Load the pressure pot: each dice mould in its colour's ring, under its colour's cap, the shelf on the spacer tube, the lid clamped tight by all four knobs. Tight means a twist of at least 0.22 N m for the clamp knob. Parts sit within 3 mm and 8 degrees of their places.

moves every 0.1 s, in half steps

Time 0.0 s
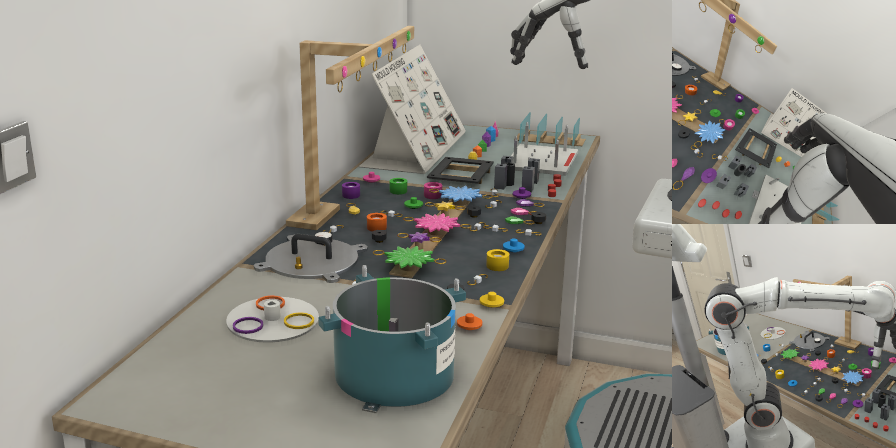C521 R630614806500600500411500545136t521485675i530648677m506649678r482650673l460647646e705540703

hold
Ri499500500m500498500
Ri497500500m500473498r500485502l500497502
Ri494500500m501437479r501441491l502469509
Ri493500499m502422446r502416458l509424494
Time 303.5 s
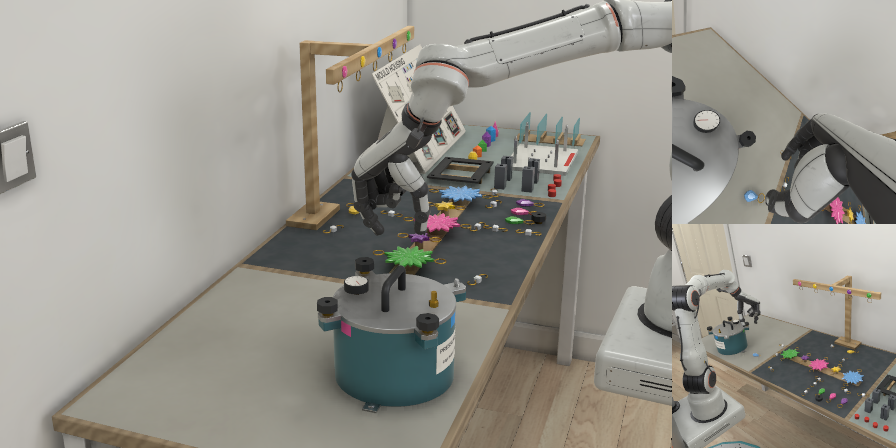C521 R528645620525597508412519544037t521526677i521607678m509562605r486557594l469556585e646561616

R577516605497486493500
R579516607497490495500
R579516605496494497500
R579518607496496499500
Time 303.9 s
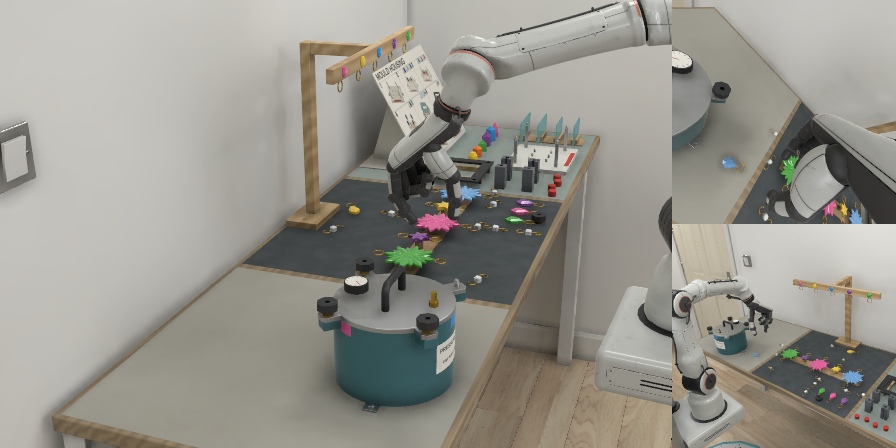C521 R545649643527596506410523536037t521526677i521607678m509562605r486557594l470556585e660560617

R577518603496498501500
R579516603498502502500
R577516605499504504500
R577518605499506504500
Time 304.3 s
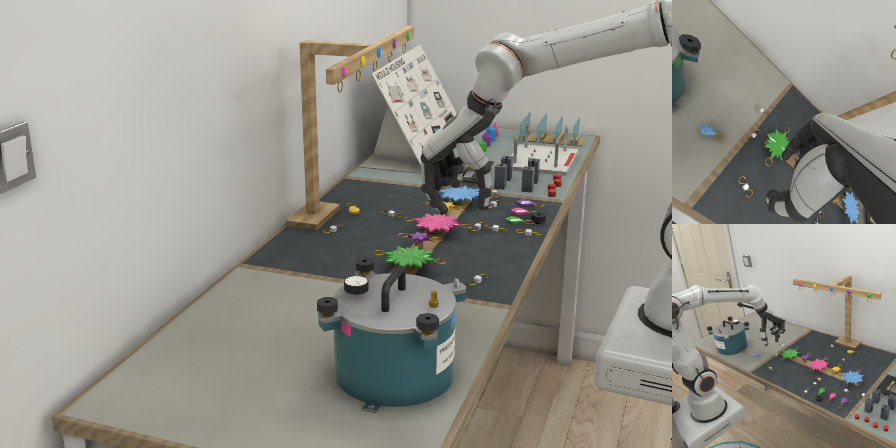C521 R560653663525597503409523535037t521526677i521607678m509562605r486557594l470556585e668561612

R579518605497510504500
R579518605499512506500
R579518605501512506500
R581518606501514506500
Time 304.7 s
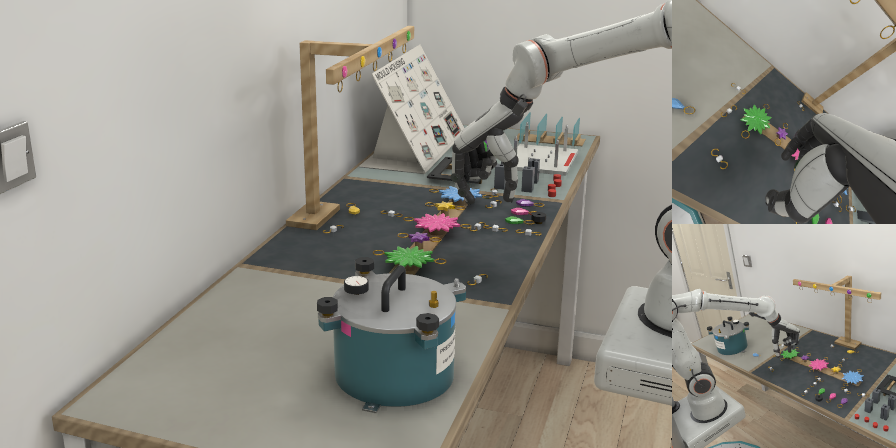C521 R578658689519598498411518542037t521526677i521607678m509562605r486557594l470556585e666561608

R577518605501514506500
R579520607502516509500
R579522605502514509500
R579522603504514509500
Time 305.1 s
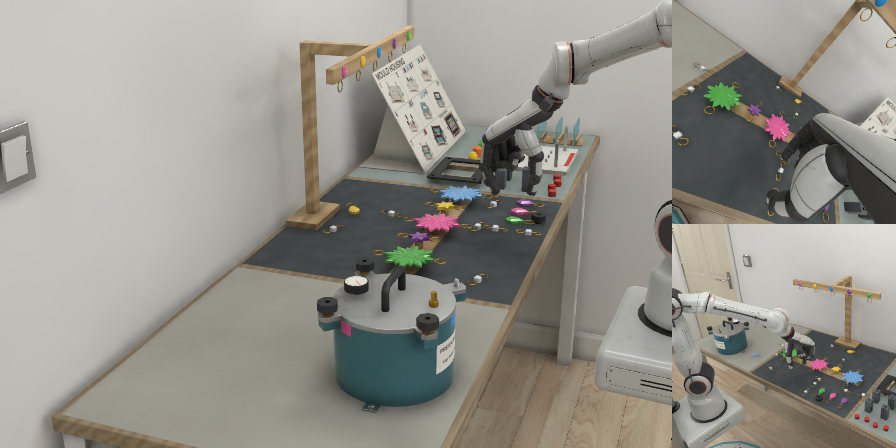C521 R595662712511599496415512551037t521526677i521607678m509562605r486557594l470556585e659560614

R578526601506514511500
R576532599506512511500
R564540586506510509500
R546544564505508507500
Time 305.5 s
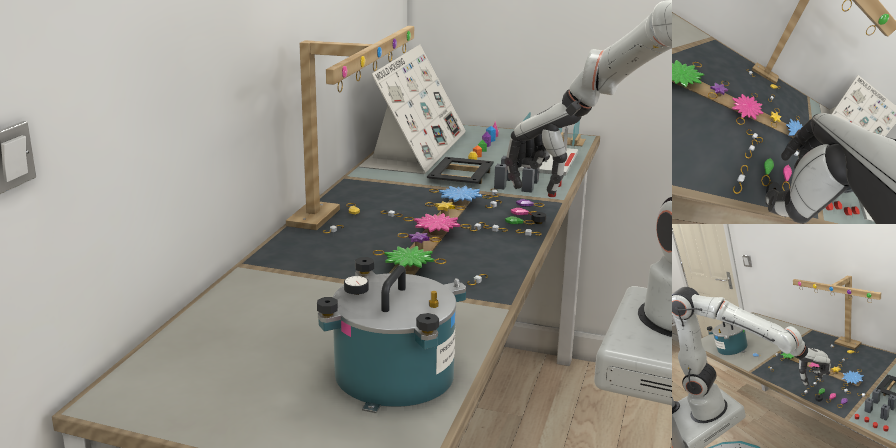C521 R610669733501600498419502559037t521526677i521607678m509562605r486557594l470556585e655561627

R526550536504504503500
R509552514
R498540502
R496522499
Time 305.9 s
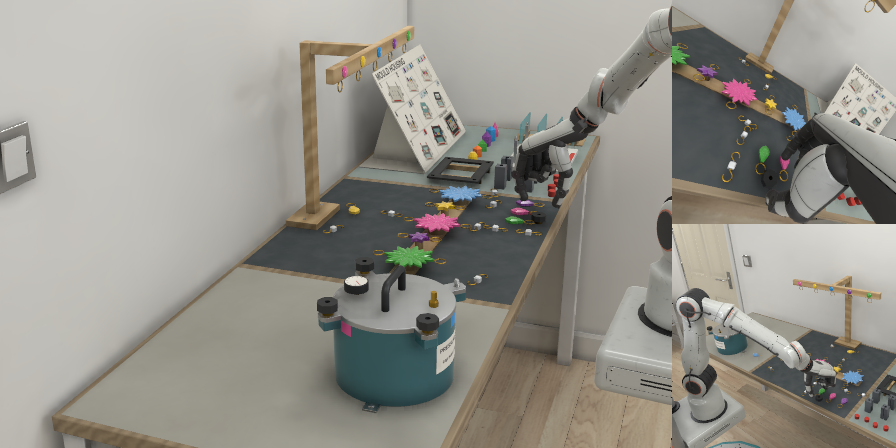C521 R614679738500600498420501561037t521526677i521607678m509562605r486557594l470556585e655562635

R496506497
R498500498502500500500
hold
hold
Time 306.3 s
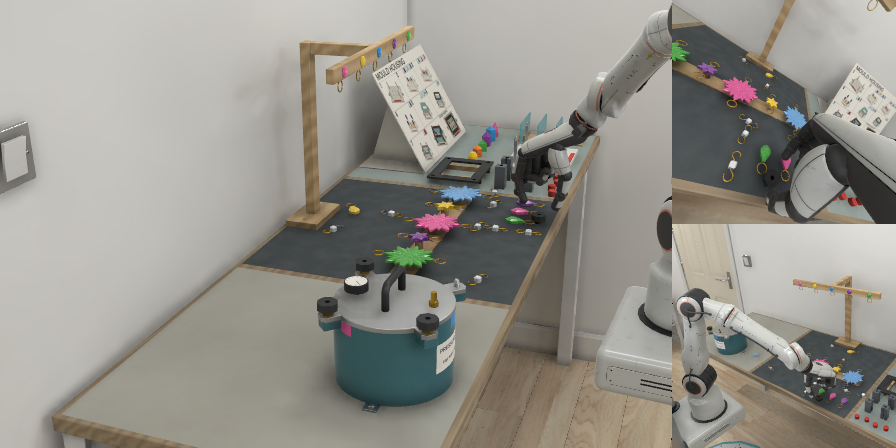C521 R614680738500600499421500561037t521526677i521607678m509562605r486557594l470556585e655562635

hold
hold
R496500497
R497500495
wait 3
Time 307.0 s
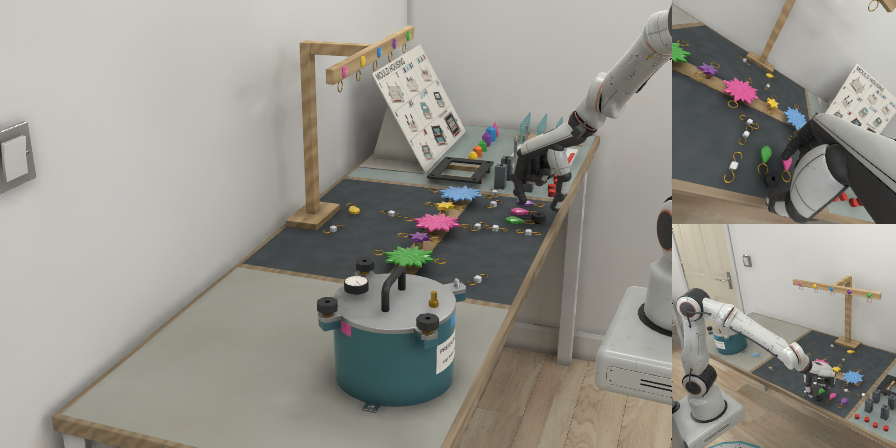C521 R613680738500600499420500561037t521526677i521607678m509562605r486557594l470556585e655562635

R500516498t500506500i500493500
R500534498t500511500i500488500
R500538500t500512500i500486500
R500528500t500511500i500486500
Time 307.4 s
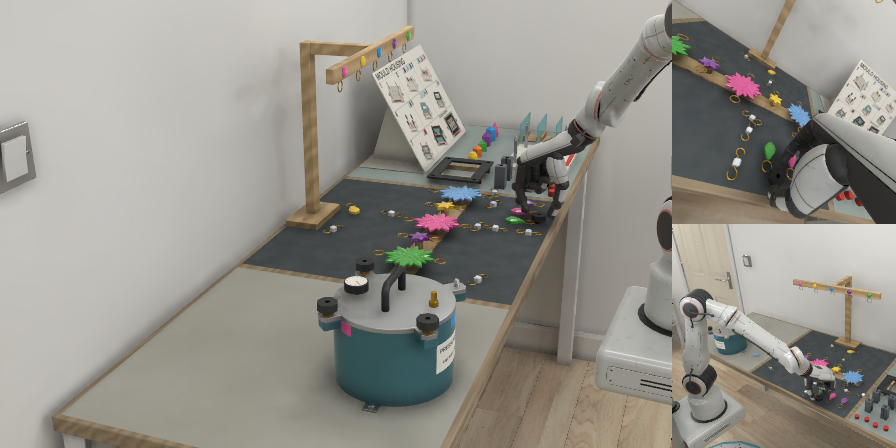C521 R613686738500600499420500561022t521536677i522597679m509562605r486557594l470556585e654563639

R500516498t500510500i500493499
Rt500500499
Rt501505498i501491497m500500498r500500498l501500498
Rt501512496i502484496m500499495r500500496l501500496
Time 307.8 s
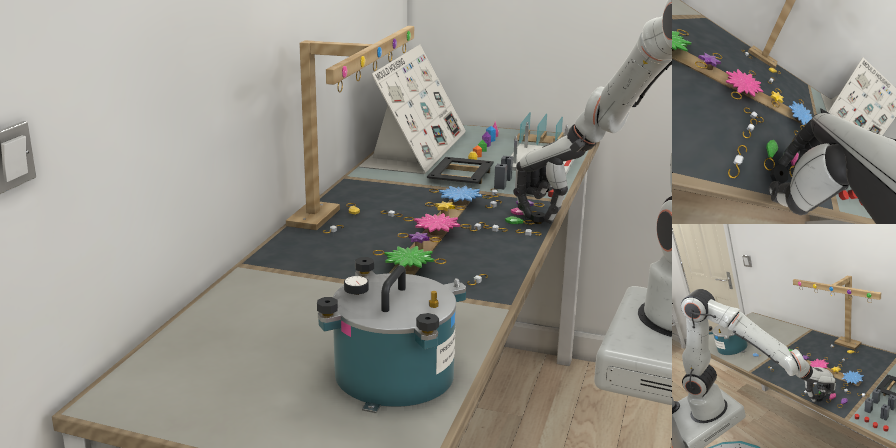C521 R613688738500600499421500561015t521540677i522591678m509562606r486557594l470556585e654563640

Rt502518495i503481494r500500496
Ri502484495m500500495r500500496l501501496
Rt501519495i502484495m500500495r500500496l501501496
Rr500500496
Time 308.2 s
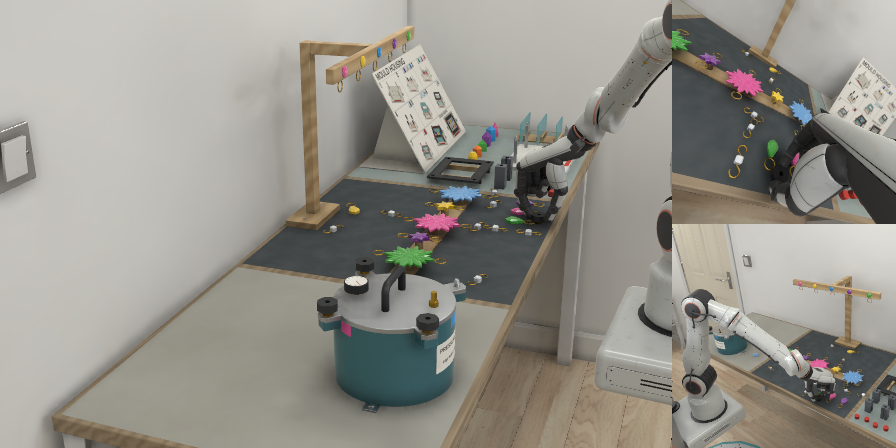C521 R613688738500600499421500561013t522541676i522588678m509562600r486557589l470556580e654563640

Rm500500496r500501496l500501497
Rm500500496r500501496l500501497
R500494500
R500470500t501518495i503483495m500500496r499501496l500501497
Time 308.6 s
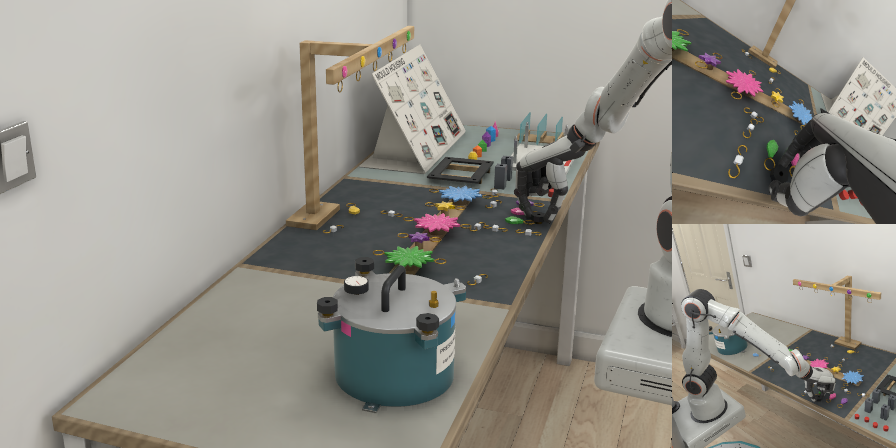C521 R613688738500600499421500561013t522541676i522588678m509562595r487557584l470558576e654563640

R499446496
R489436482500496498500m500501497r499502498l500501498
R475442462500488498500
R454448436500478500500m500502498r500502499l500501499
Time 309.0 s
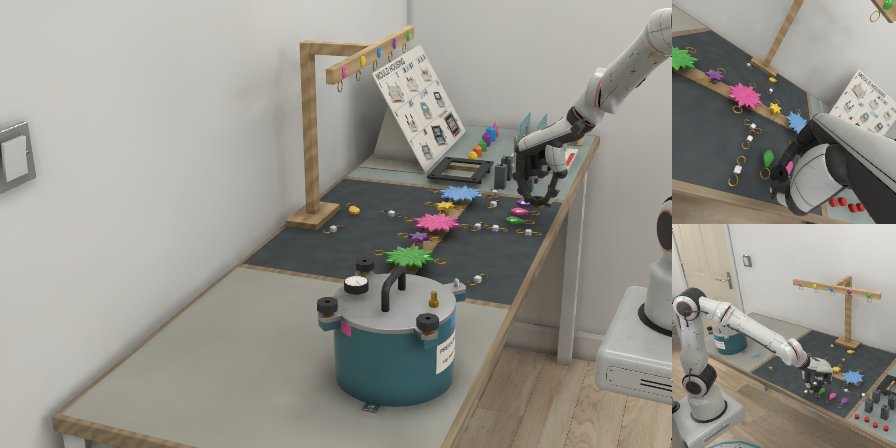C521 R612677735500600500419500559013t522541676i522588678m509562591r486559581l469559573e655561630

R438456412498470500500
R427464396498464500500r500502499
R427470394498462502500
R426474389498460502500
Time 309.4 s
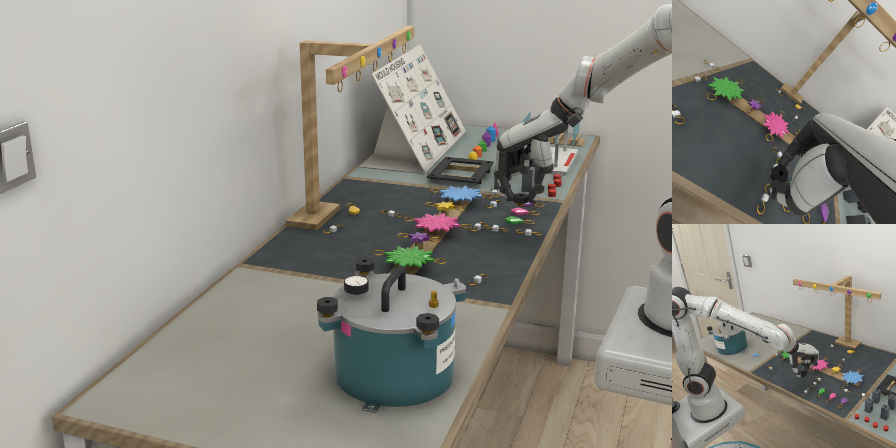C521 R598668716501600501408500539014t522541676i522588678m509564589r486560580l469560573e657560616

R427476387496460501500
R427476387496460501500
R429476386496460501500
R433476385496460501500
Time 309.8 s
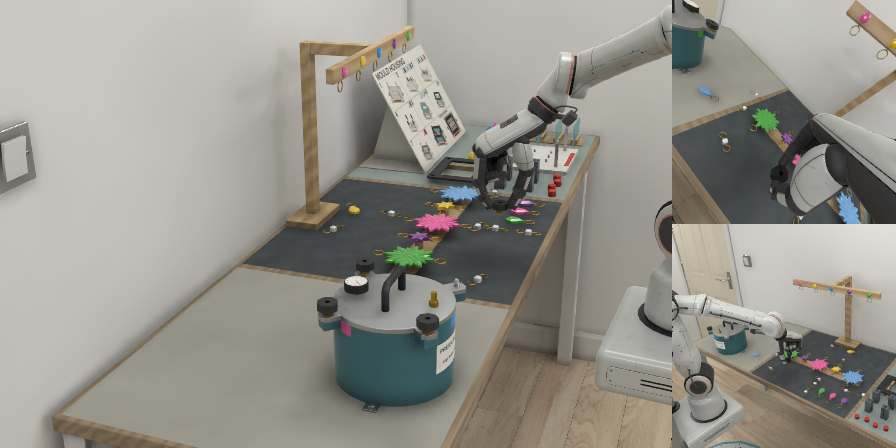C521 R583663692501600501401501510014t522541676i522588678m509564589r486561580l469560573e662561608

R436476383496460501500
R440472380496464501500
R447470379496470501500
R455468379497476504500
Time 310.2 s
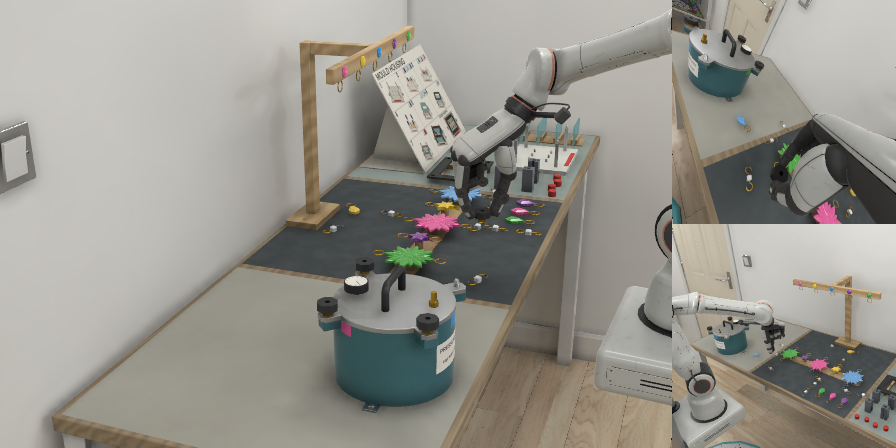C521 R570657666502600501402502483014t522541676i522588678m509564589r486561580l469560573e669562605

R458466375497480504500
R461466376495480503500
R464464375495480503500
R465466377495482503500
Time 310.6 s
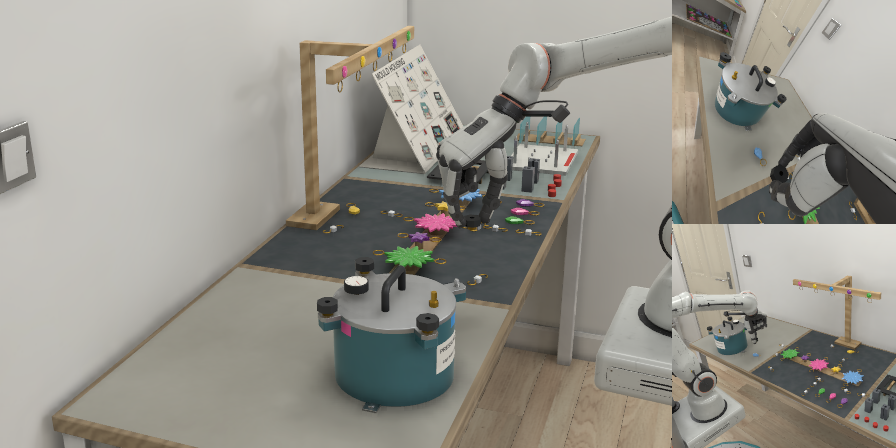C521 R560649637501600501406502466014t522541676i522588678m509564589r486561580l469560573e679564606

R467464371495482503500
R468468373496482501500
R468468373496484501500
R468474375495484503500
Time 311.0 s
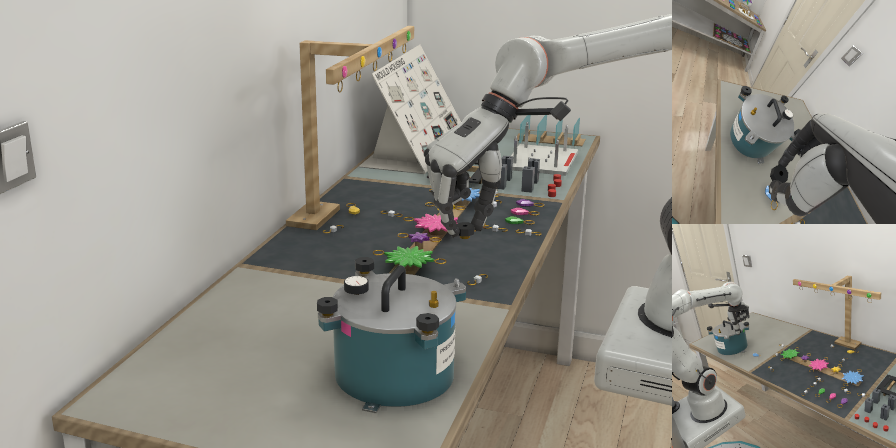C521 R554643612501600502411502455014t522541676i522588678m509564589r486561580l469560573e681564614

R471482380495486503500
R476500405496490501500
R485516434496492501500
R491534464
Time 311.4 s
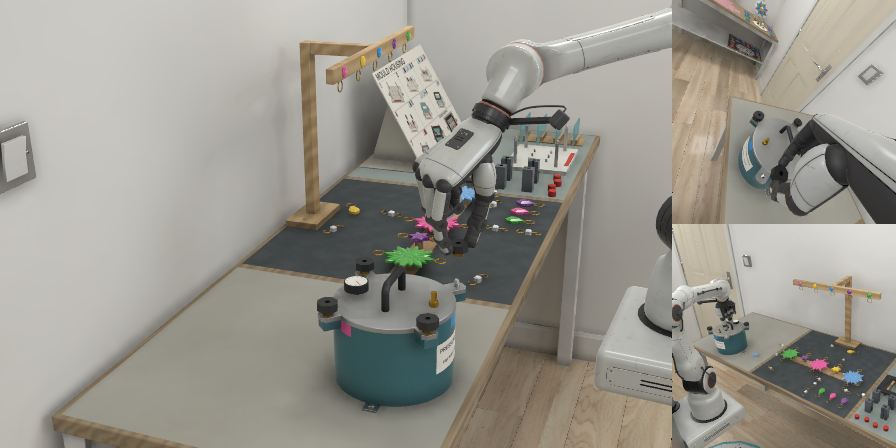C521 R549642588501600501416502446014t522541676i522588678m509564589r486561580l469560573e675562619

R496544487
R500534498
R500514502
hold
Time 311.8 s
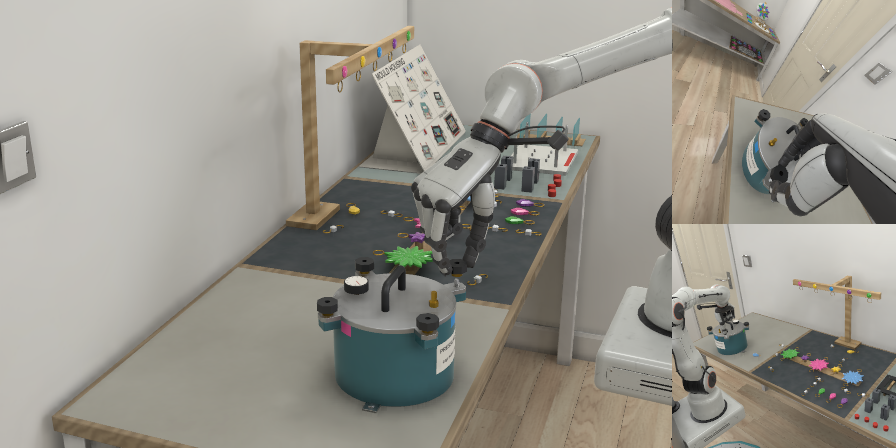C521 R548649586501600500416501446014t522541676i522588678m509564589r486561580l469560573e673562619

hold
hold
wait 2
R504500503
hold
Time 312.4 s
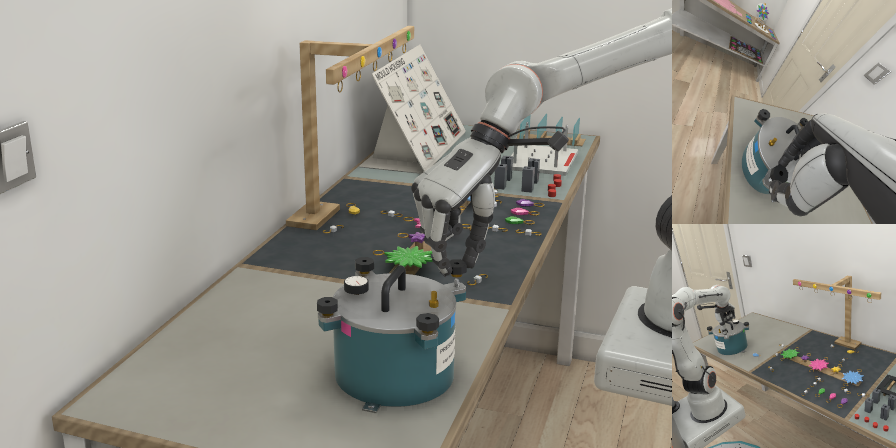C521 R548649586500600500416500446014t522541676i522588678m509564589r486561580l469560573e673562619

hold
hold
R502502502
R503506505
R501508504
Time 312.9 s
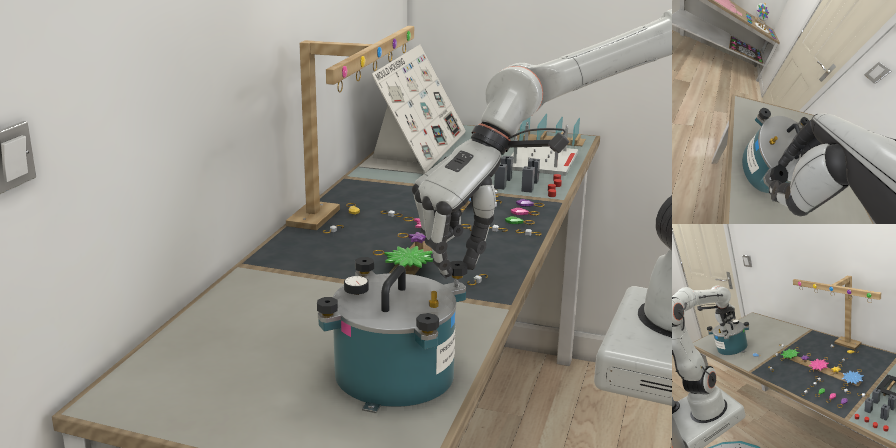C521 R549650587500600500416500446014t522541676i522588678m509564589r486561580l469560573e673562619

R502506502
R502508500
R502508500
R502510502
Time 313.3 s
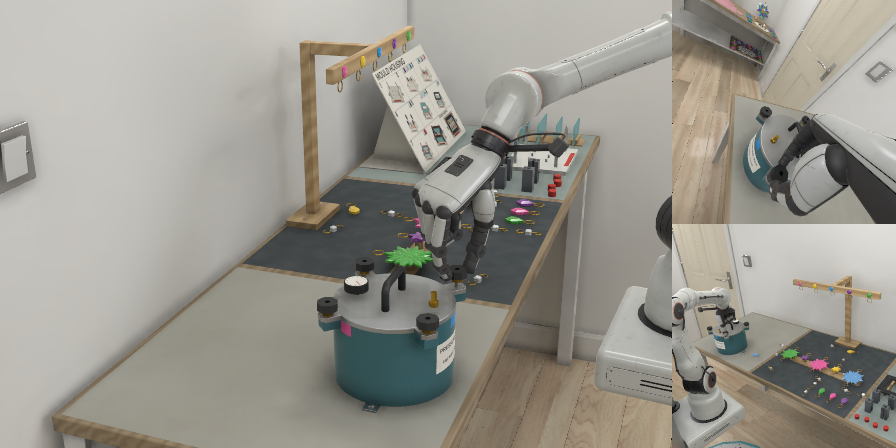C521 R548651587500600500416500446014t522541676i522589678m509564589r486561580l469560573e673562619

R502508502500502500500
R502504502500518500500
R502500502500534500500
R502500502500538500500
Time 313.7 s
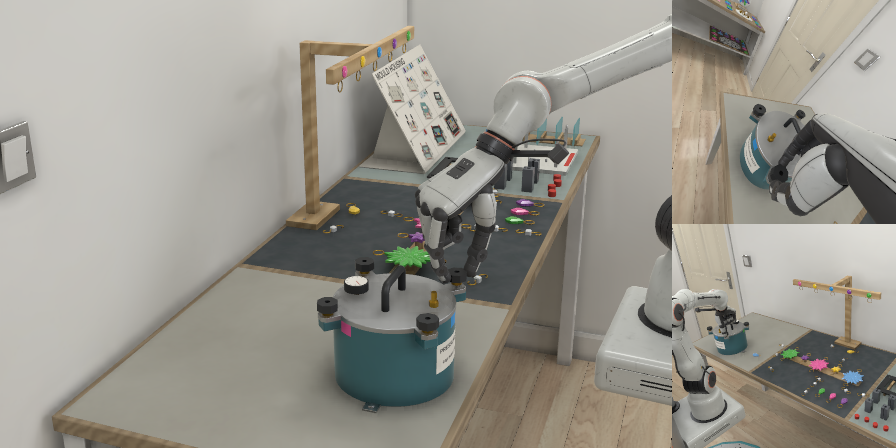C521 R548653587501600499409500458014t522542676i522589678m509564589r486561580l469560573e675562620

R504500503500540500500
R504500501502540500500
R502500500502542500500
R502500500500542500500
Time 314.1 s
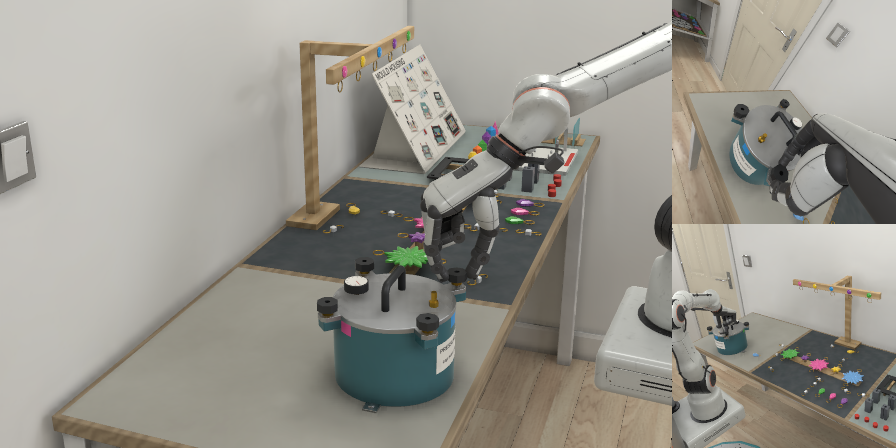C521 R548653587500600499400500491013t521542676i522589678m509564589r486561580l469560573e677563623

R502500500500542500500
R502500500502542500500
R502500500502546498500
R502500500500556498500
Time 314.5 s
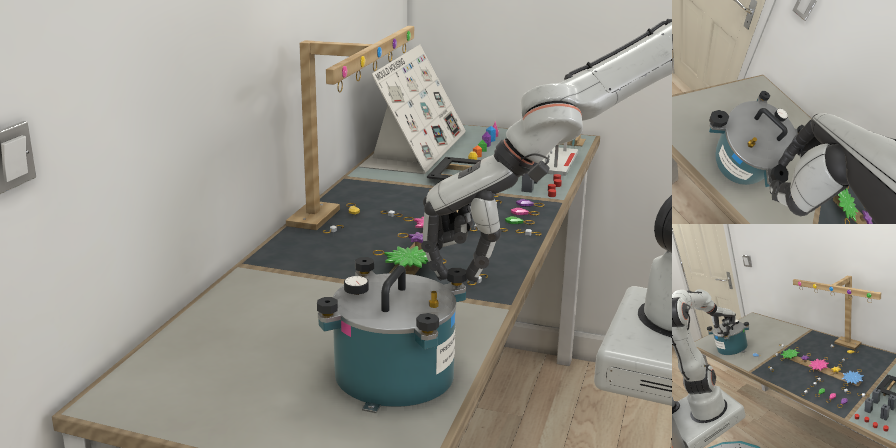C521 R548653587500600499402500520013t521542676i522589678m509564589r486561580l469560573e674562625

R502500500500566498500
R502500500502560498500
R502500500502540498500
R502500500502522498500
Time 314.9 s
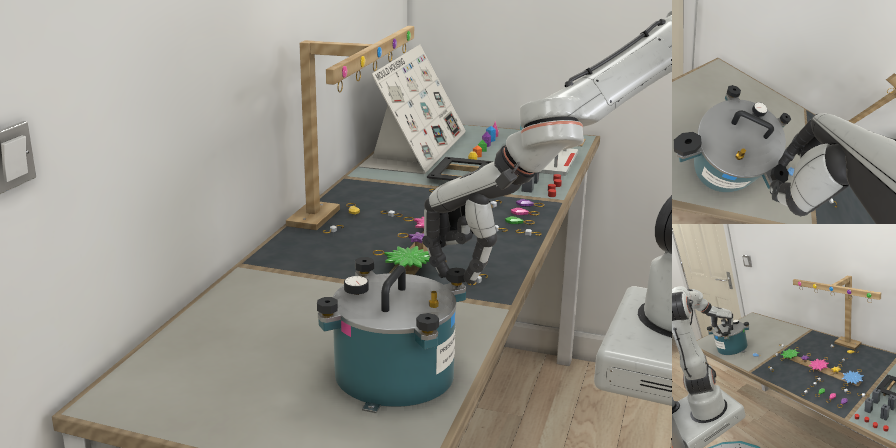C521 R548653587499600499418500558013t521542676i522589678m509564589r486561580l469560573e665561622

R502500500500508498500
hold
hold
R507500497t502509498i501490497
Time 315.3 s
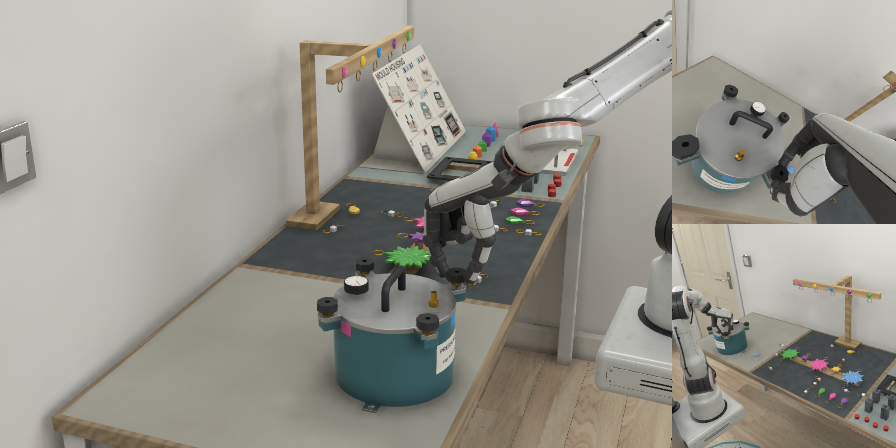C521 R548653587500600500420500560013t521542676i522589678m509564589r486561580l469560573e664561622

R515500499t500501500i500499500
R539500510t500499500i500500499
R552500525t499496500i500499499
R514502542t499495500i500496499
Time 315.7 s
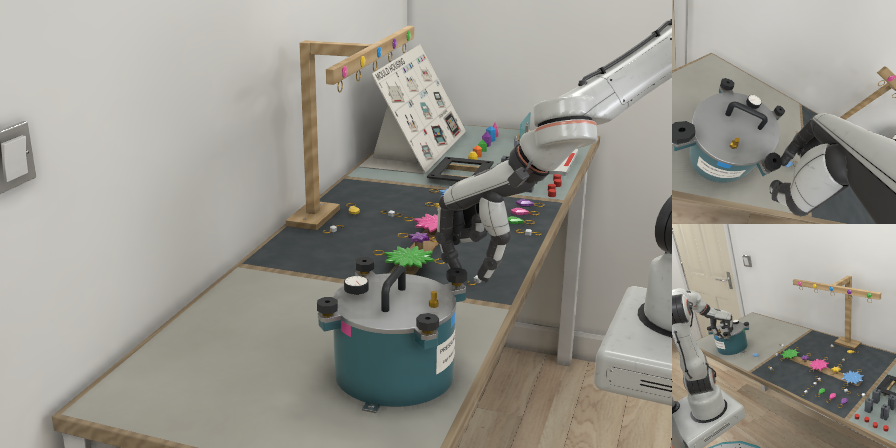C521 R555653590499600500420500560016t521541676i522592678m509564589r486561580l469560573e670561625

R463500544t500496500i501499500
R449500508500502498500i500504500m500499506r500499502l501497503
R459500469t501499501r500497509l500498504
R459498451m500496507l501497508
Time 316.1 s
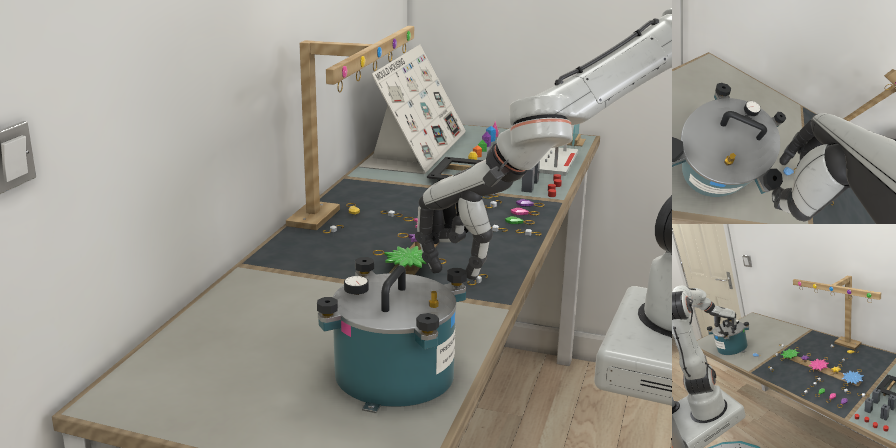C521 R546653590501600500421501561027t512531676i522596678m509563594r486558585l469557576e664561621

R459498449t510503501m500497506
R496498450t512511499m500498505r500500503
R542500455t506510499
R555498493t500502500m500501503r500500503l501500502
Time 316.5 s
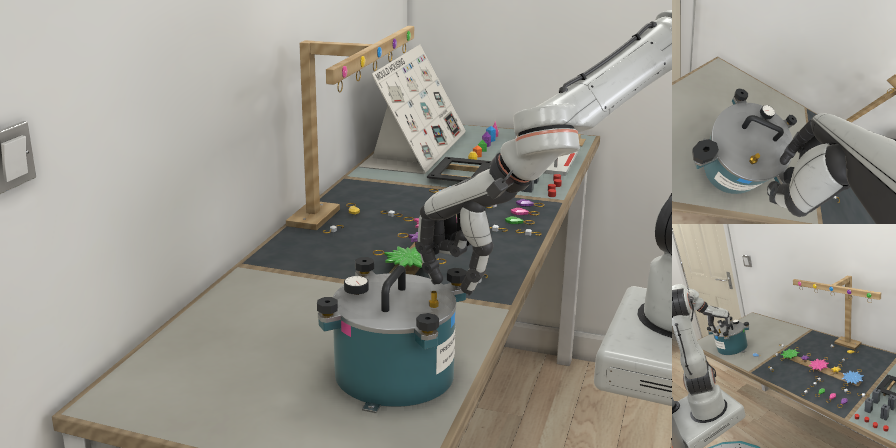C521 R548653580500600500421500561018t524539676i522596678m509560600r486558590l469556581e659560619

R544498535t498499500l500500503
R542498553t497498500m500501503r500500503
R545500552t498498500i499493499m499501503r500499502
R506500552i499490499l501500501
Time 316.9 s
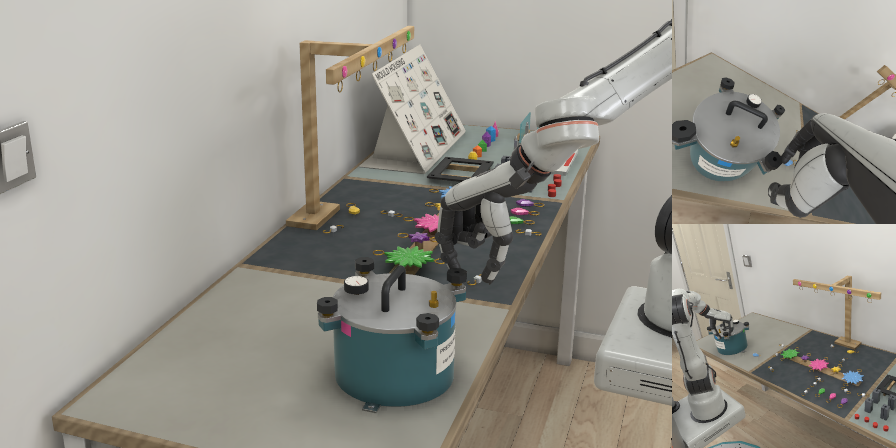C521 R555653590499600499421500561021t521537676i522597678m509561603r486557593l469556584e670561626

R456500546
R445500509i500499500m500501502
R460500467i500501500
R461498451
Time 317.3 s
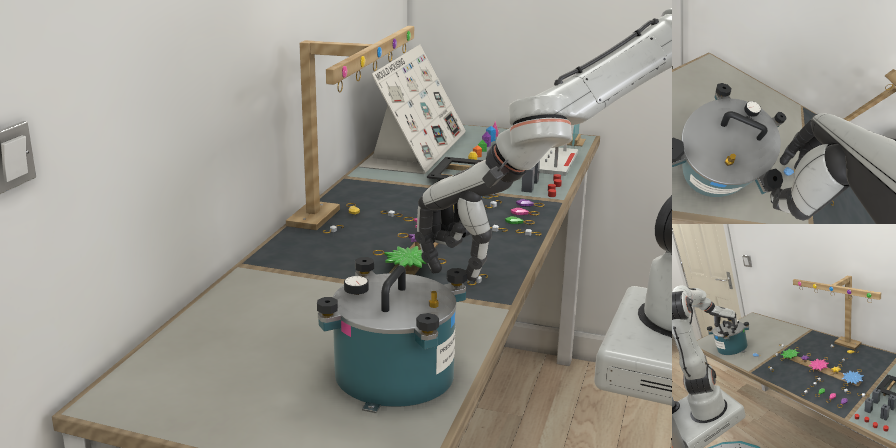C521 R546653590501600500421501561028t514530677i521596678m509562605r486557593l470556584e664561621

R461498451t508505500
R496500450t510511499
R542500455t506510499
R554498494t501502500
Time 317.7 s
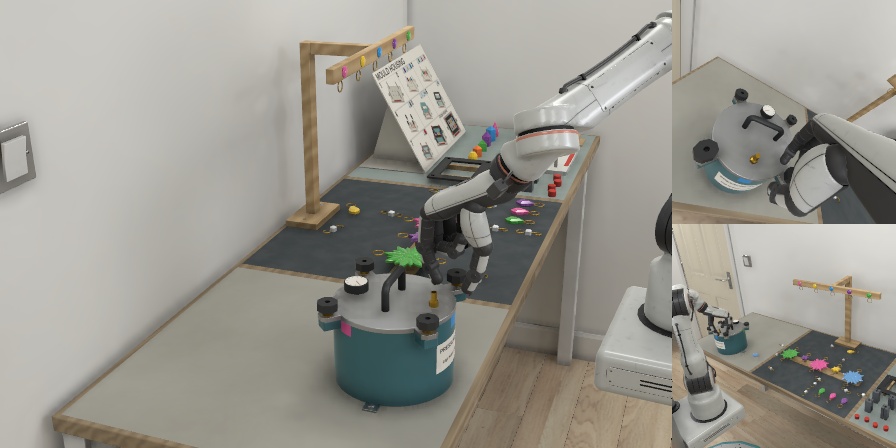C521 R548653580500600500421500561019t524539676i521597678m509562605r486557593l470556584e659560619

R544498535t498499500
R541500551
R545500552i499493499
R506500552i500490498
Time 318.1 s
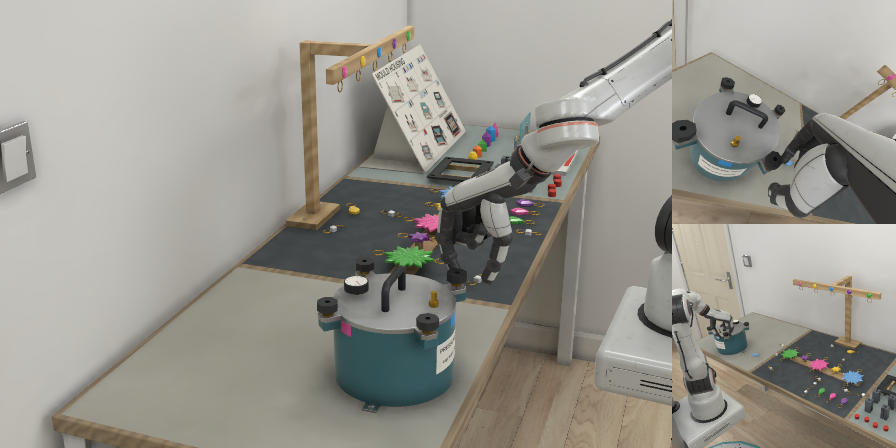C521 R555653589499600499421500561022t522537676i521600679m509562605r486557593l470556584e670561625

R458498547i500494499
R445500511i500499500
R457500469
R461500451i500501500
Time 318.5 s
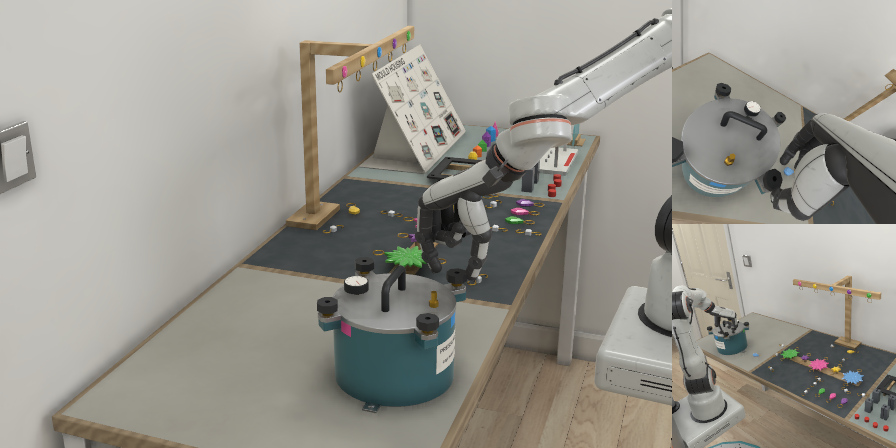C521 R547653591501600499421501561025t514532676i522596678m509562605r486557593l470556584e664561621

R454500452t508505500
R466500475t510511500
R487500493t505510499
Rt500502500
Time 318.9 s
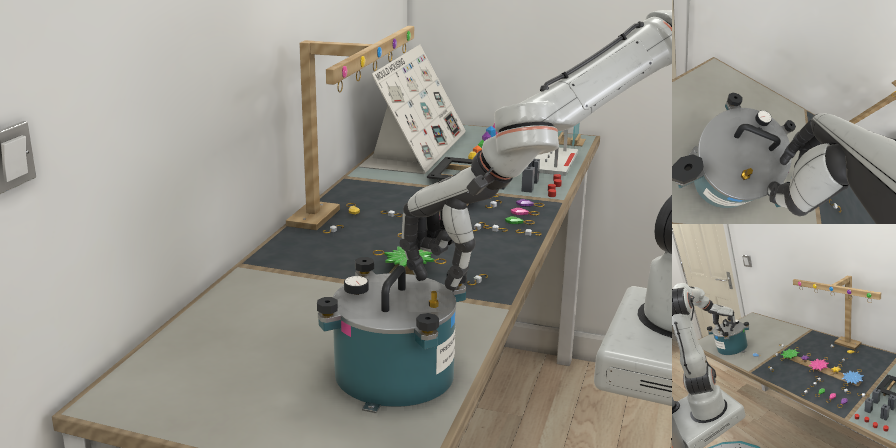C521 R540653585501600500421500561019t524539677i522596678m509562605r486557593l470556584e656560617

Rt498499500
R507498497
R531498478
R556498464
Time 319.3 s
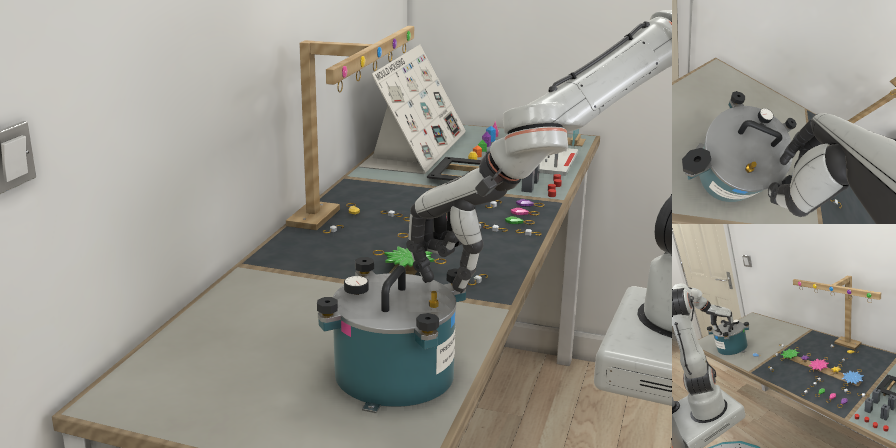C521 R545653581500600500421500561020t522537677i522596678m509562605r486557593l470556584e657560618

R556498495
R542498537
R540500553
R544502554i499494499
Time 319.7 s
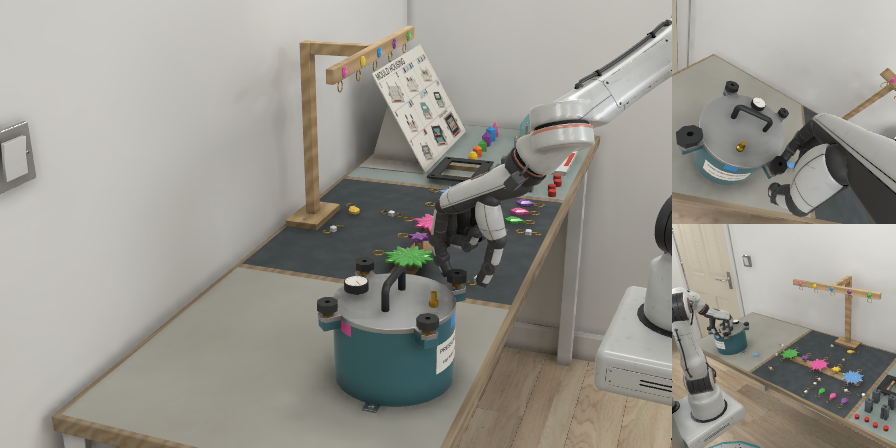C521 R554653588499600500420500561023t522537677i521602679m509562605r486557593l470556584e667561624

R504500550i500490499
R458500547
R447500510i500499500
R457500471
